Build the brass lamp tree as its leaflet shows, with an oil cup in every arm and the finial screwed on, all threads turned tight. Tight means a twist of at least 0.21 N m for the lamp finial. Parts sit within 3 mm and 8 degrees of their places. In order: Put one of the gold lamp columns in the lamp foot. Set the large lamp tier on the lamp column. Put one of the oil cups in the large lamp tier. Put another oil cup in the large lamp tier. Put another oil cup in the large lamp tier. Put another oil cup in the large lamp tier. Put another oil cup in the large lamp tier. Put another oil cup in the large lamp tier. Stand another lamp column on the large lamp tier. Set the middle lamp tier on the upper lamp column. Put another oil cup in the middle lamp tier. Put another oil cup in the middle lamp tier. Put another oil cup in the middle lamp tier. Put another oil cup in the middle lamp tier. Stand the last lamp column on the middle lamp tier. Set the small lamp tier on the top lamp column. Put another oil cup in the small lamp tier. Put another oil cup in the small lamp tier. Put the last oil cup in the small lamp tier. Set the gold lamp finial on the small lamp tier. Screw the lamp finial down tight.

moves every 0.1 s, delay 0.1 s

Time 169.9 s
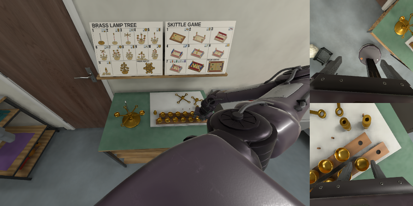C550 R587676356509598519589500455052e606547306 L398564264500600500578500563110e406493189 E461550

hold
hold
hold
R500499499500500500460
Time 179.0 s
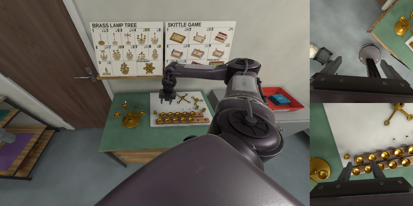C550 R524650373499600508600502490052e581555331 L399564264500600500578500563110e406493188 E461550

R549516495498507500500
R549516495498507500500
R549516495498507500500
R550517495498507500500
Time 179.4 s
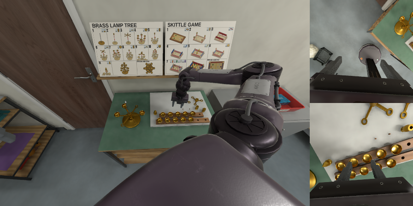C550 R546657372500600505598501479052e592554323 L398564264500600500578500563110e406493188 E461550

R550517495498507500500
R548516495498506500500
R547516495499505500500
R540513496499504500500
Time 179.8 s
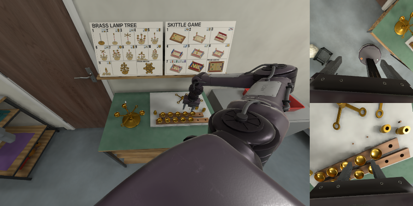C550 R570666370500600501595500469052e599552316 L398564264500600500578500563110e405493188 E461550

R530509497499503500500
R517505498500502500500
R507502498
hold
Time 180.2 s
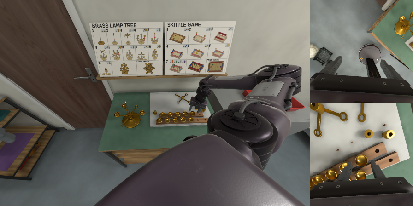C550 R579669370500600500594500466052e599552315 L398564264500600500578500563110e405493188 E461550

hold
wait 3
R498498498
hold
R499499499
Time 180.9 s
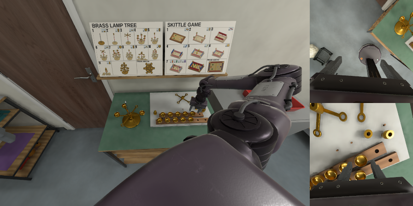C550 R579669369500600500594500466052e599552315 L398564264500600500578500563110e405493188 E461550

hold
hold
R500508498
R499517498
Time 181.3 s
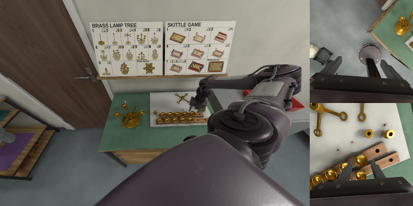C550 R579670370500600500594500466052e599552315 L398564264500600500578500563110e405493188 E461550

R499519499
R500515499
R500508498
R500502498
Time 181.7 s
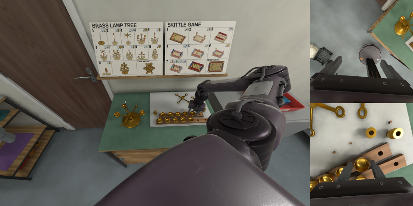C550 R579678369500600500594500466052e596555319 L398564264500600500578500563110e406493188 E461550

hold
hold
R500499499500500500460
R500499499500500500460
R500499499500500500460
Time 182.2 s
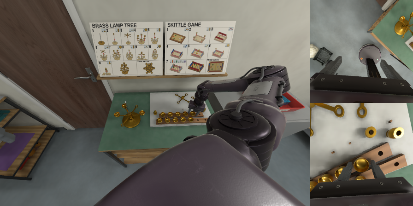C550 R578678369500600500594500466052e596555319 L398564264500600500578500563110e405493188 E461550

hold
hold
R499498498500500500460
R499497499
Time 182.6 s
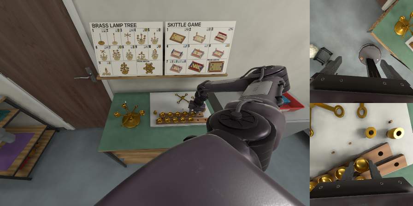C550 R579678369500600500594500466039e596555319 L398564264500600500578500563110e405493188 E461550

R500487499
R498477498
R484473494500497500500
R468474490500493500500
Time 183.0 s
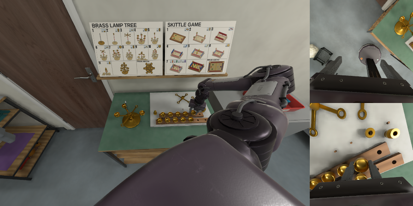C550 R578673369500600500594500466039e598553317 L398564264500600500578500563110e405493188 E461550

R458480488500490500500
R452486487500489500500
R450490487500488500500
R450492486500487500500 L500500499
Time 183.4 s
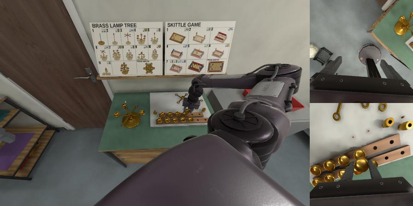C550 R558664364500600500598500482039e597553318 L398564264500600500578500563110e406493189 E461550

R450493486500486500500
R450493485500486500500e480506520
R450493486500486500500e477505521
R450494486500485500500e471506523
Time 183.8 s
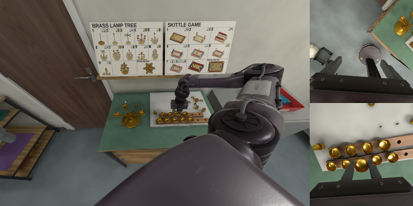C550 R539662359500600500600500500039e592555323 L398564264500600500578500563110e405493188 E461550

R450495485500485500500
R449495486500485500500
R450496485500485500500
R450497486500486500500
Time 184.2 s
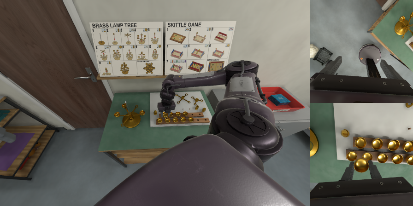C550 R513659352500600500597500526039e575558334 L398564264500600500578500563110e406493188 E461550

R450497486500486500500
R449497486500486500500
R449498486500487501500e452504512
R450500486500488501500e450502509
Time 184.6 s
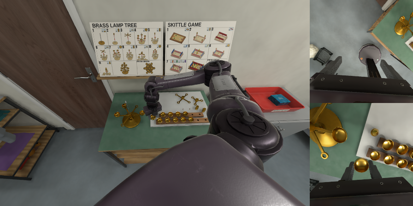C550 R494658347500600500590500544039e561561340 L399564264500600500578500563110e406493188 E461550

R452500486501489500500
R456500487501490500500
R465501489500492501500
R476501492500495501500
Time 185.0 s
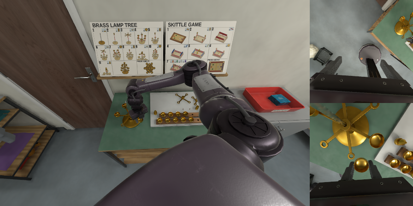C550 R473659342500600500581499559039e541562342 L399564264500600500578500563110e406493188 E461550

R489500496
R498500499500499500500
hold
R501499499
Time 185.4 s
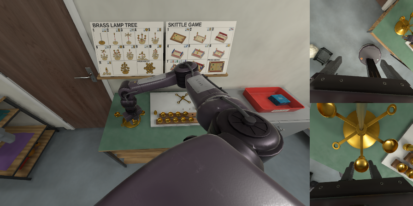C550 R466659340500600500578500563039e535563342 L399564264500600500578500563110e407493188 E461550

R501500499
R501505500
R501511500
R501513499
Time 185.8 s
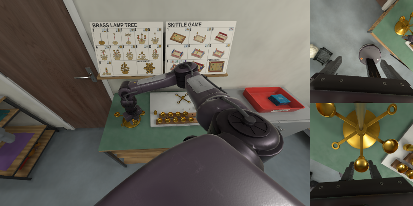C550 R466660340500600500578500563039e535564341 L399564264500600500578500563110e406493188 E461550

R501511499
R501506500
hold
hold
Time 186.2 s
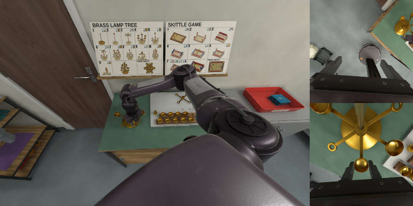C550 R466665340500600500578500563039e534566341 L399564264500600500578500563110e406493188 E461550

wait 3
R502500500
hold
hold
R501499499
hold
R501499499500500500513
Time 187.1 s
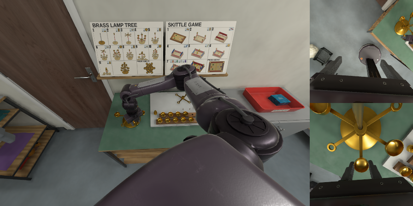C550 R466665340500600500578500563039e534566341 L399564264500600500578500563110e406493188 E461550

hold
hold
hold
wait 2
R501493499
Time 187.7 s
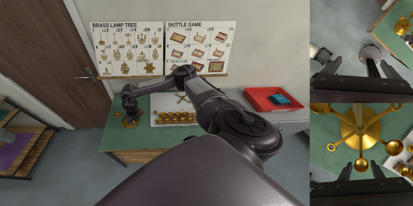C550 R466665340500600500578500563052e534566341 L399564264500600500578500563110e406493188 E461550

R501482499
R512479501501502500500
R532485504503505501500e531490503
R546493506504507502500e545491501
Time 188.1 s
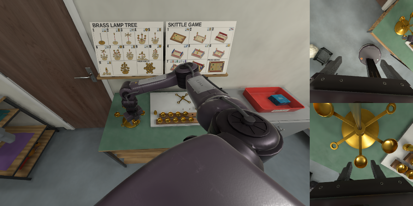C550 R468659340500600501579499562052e537564342 L399564264500600500578500563110e407493188 E461550

R552498507504509502500
R553502507505510501500
R552503507506510502500
R551504506506511502500
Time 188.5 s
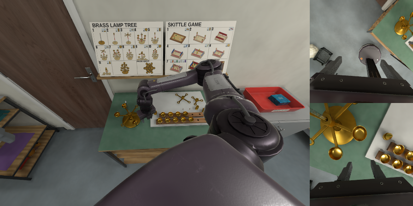C550 R489658344498600508586498551052e559561340 L399564264500600500578500563110e406493188 E461550

R551504506506511502500
R550504507506511502500
R551505507507511502500
R552506507507511502500
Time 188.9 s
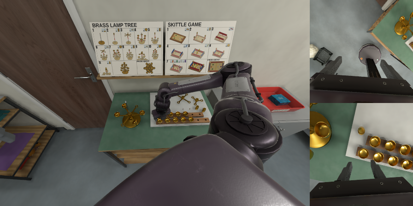C550 R515660348497598519594497533052e586557328 L399564264500600500578500563110e406493188 E461550

R551506507506512502500
R551505507506512502500
R551505506507511502500
R551506506506510502500
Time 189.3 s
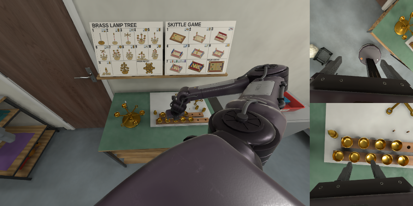C550 R535663351498596528598497518052e597553318 L398564264500600500578500563110e406493188 E461550

R551507506506510501500e519488473
R550507506506510501500e516491475
R547507506505509502500e511490480
R541507505504507502500e507491486
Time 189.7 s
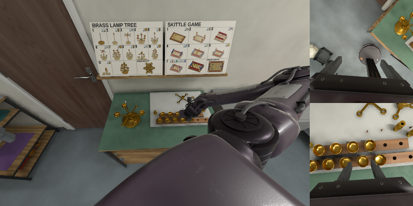C550 R560667355501593537600499500052e607546303 L398564264500600500578500563110e405493189 E461550

R531506502503505501500
R518503501
R507500500501501500500
R501499499
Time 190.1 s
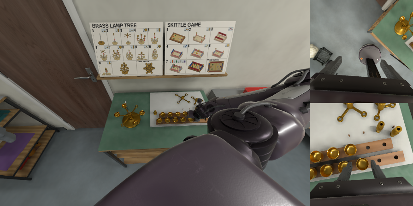C550 R571669356502592540600500494052e608545301 L398564264500600500578500563110e405493189 E461550

hold
hold
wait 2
R499499498
R498499498
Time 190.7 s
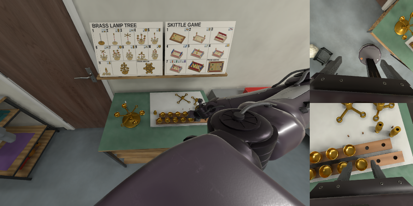C550 R572669356503591541600500493052e609545301 L398564264500600500578500563110e405493189 E461550

hold
hold
hold
R500508499
R500517499
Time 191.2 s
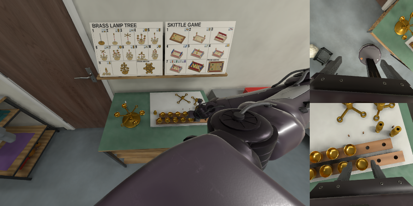C550 R571669356503591541600500493052e609545301 L398564264500600500578500563110e405493189 E461550

R500519499
R500515498
R500508498
hold
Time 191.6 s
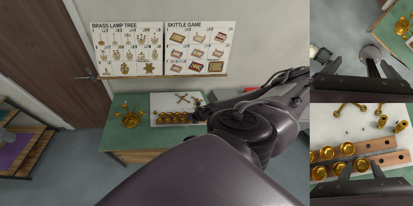C550 R571677356502591541600500493052e605548307 L398564264500600500578500563110e405493189 E461550

hold
hold
R500499499500500500460
R500499499500500500460
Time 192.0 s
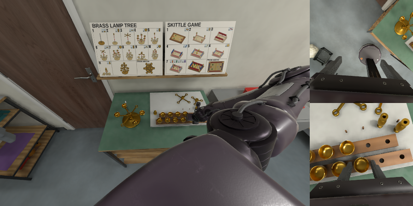C550 R571678356502591541600500493052e605548308 L398564264500600500578500563110e405493189 E461550

R500499499500500500460
R500499499500500500460
R500499499500500500490
R500499499500500500490
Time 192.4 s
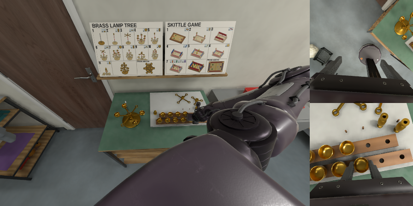C550 R571678356502591540600500493040e605548307 L398564264500600500578500563110e405493189 E461550

R500497499501500500490
R500488499
R497477498500499500500
R485469497500497500500
R472467495500495500500
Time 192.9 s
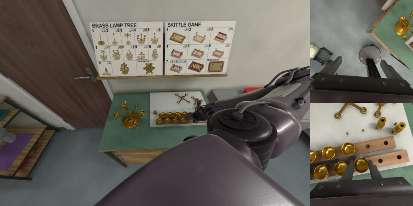C550 R571673356502591541600500494040e607546303 L398564264500600500578500563110e405493188 E461550

R461472494500494500500
R453477494500493500500
R450481493500491499500
R450483493500491499500
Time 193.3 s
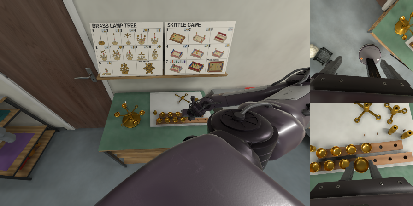C550 R555660354498591541600501503040e608545302 L398564264500600500578500563110e405493189 E461550

R450484493500491500500
R450485492500490500500
R449487491500490500500
R448487492500490500500
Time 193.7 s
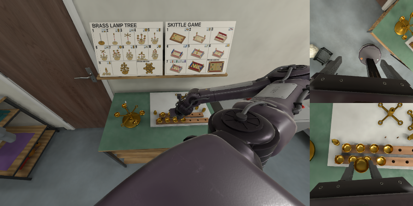C550 R532654351493591540598500518040e603550312 L398564264500600500578500563110e406493189 E461550

R449488492500489500500
R449488492500489500500
R449489492500490500500e459508533
R448490492500490500500
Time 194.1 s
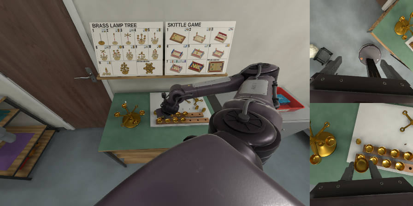C550 R510648348486591538594500534040e590556325 L398564264500600500578500563110e406493188 E461550

R448491492500489500500
R448493491500489500500
R448494492500489500500
R448496492500490501500e452503514
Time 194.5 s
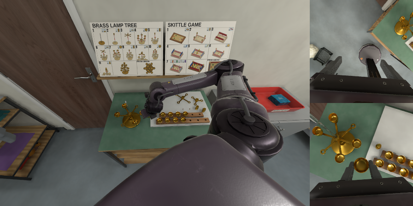C550 R487645345480591535587500549040e570559337 L398564264500600500578500563110e406493188 E461550

R448498491500490501500e451502510
R448500491501490500500e451505507
R449505492500491500500e453507503
R451511492500492501500e456509499
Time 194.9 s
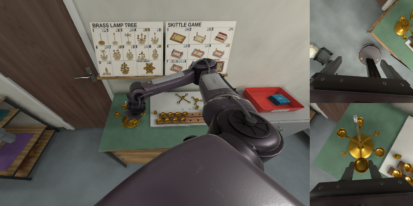C550 R463644342475591532579500562040e549561342 L399564264500600500578500563110e406493188 E461550

R458519493500492501500e462511496
R466527494500492501500
R480526496500494501500
R494522498500497500500
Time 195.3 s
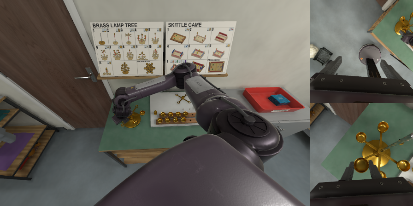C550 R444653339471591528570500571040e532565341 L399564264500600500578500563110e407493188 E461550

R500512500
hold
hold
hold
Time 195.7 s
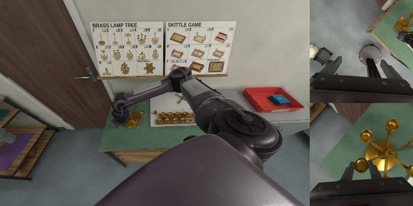C550 R441659338471591528568500573040e530568340 L399564264500600500578500563110e406493188 E461550

hold
hold
R502499500
R503499500
hold
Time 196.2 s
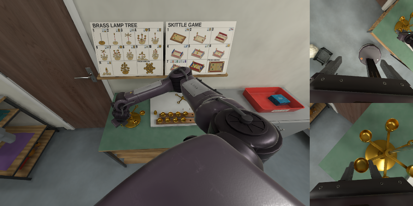C550 R442659339471591528569500573040e530568340 L399564264500600500578500563110e406493188 E461550

hold
hold
R501506500
R500512500
R501514499
